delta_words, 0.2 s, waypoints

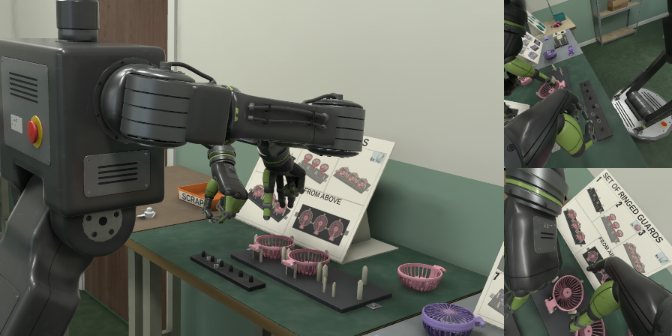R 69 430 1494, 1 100 -1, 41 0 91, 96, tips 15 -12 123, 24 101 126, 7 106 126, -10 40 66, -21 39 59. L -74 469 1495, -32 93 -18, -63 -6 78, 1, tips 18 -33 107, 19 -53 109, 7 -45 62, -10 -43 56, -22 -41 51. Base. Camera 555, 1 22 98, 100 -3 0

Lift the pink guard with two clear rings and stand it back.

R left 2 down 15 away 7 tipaway 0 close 1t500501500i500504498m500500500r500500500l500500500 L right 11 up 12 away 4 tipnear 2 ccw 16 tipleft 8 close 1t500497497i501507496m500500500r500501500l500500500 B500500500
